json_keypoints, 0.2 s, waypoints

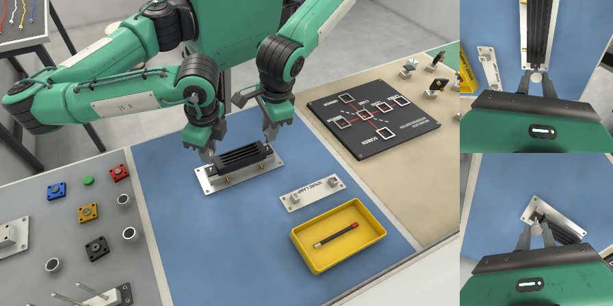R 478 -340 113, 0 1 -100, -56 83 1, 25. L 504 -176 112, 0 1 -100, -96 27 1, 25. Base. Camera 832 -506 606, -52 33 -79, 55 83 -1
{"right": {"points": [477.8, -341.0, 233.5, 490.2, -358.1, 113.2, 465.0, -321.2, 113.7]}, "left": {"points": [504.9, -177.2, 231.7, 482.8, -169.7, 111.9, 525.9, -182.0, 111.6]}, "base": [0.0, 0.0, 0.000]}

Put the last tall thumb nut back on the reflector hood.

{"right": {"points": [478.5, -341.2, 219.7, 489.7, -356.9, 99.5, 466.7, -322.9, 99.9]}, "left": {"points": [507.9, -178.3, 219.3, 487.5, -171.4, 99.5, 526.9, -182.7, 99.1]}, "base": [0.0, -0.2, 0.000]}
